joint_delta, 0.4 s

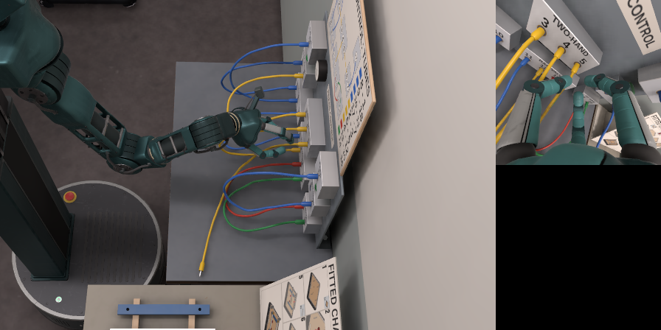R joints 9 20 118 41 -94 66, 621 -5 1045, 86 -7 -50, 8 -96 27, 24, tips 0 -21 152, 17 10 152, -18 10 153. Torso joints 686. Base. Camera 426 -769 2428, 7 45 -89, 100 -3 6

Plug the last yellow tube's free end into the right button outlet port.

R500426675409390651501t500500500i500500500m500500500 B500500500
